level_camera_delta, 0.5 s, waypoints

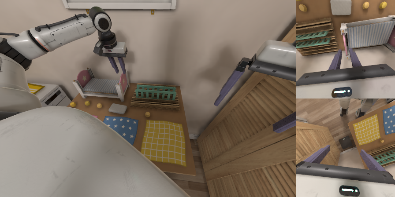R 271 223 165, -1 100 0, -79 0 62, 128. L -161 301 525, 4 95 30, -99 0 11, 32. Base. Head 38 45. Camera 476, 0 71 70, 100 0 0

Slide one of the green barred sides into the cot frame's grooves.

R500500500500500499500 L550500460520500498512 B500500500
